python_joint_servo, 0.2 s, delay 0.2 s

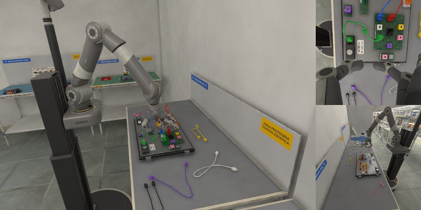R joints 34 27 3 118 9 49 -58, 480 -169 183, 7 28 -96, 100 -7 6, 22, tips 0 -24 158, 30 124 157, 0 21 160, -30 125 157. Torso joints 882. Base. Camera 302 -1188 739, 18 92 -36, 98 -21 -6
arm.servo_j([0.597, 0.466, 0.053, 2.059, 0.156, 0.859, -1.011])
arm.gripper.move(0.022)
arm.move_thumb(0.000, -0.024, 0.158)
arm.move_index(0.030, 0.124, 0.157)
arm.move_middle(0.000, 0.021, 0.160)
arm.move_ring(-0.030, 0.125, 0.157)
torso.move(0.882)
base.move(0.000, 0.000, 0.000)

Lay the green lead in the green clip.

arm.servo_j([0.365, 0.259, -0.051, 2.198, 0.053, 0.766, -0.490])
arm.move_ring(-0.030, 0.125, 0.156)
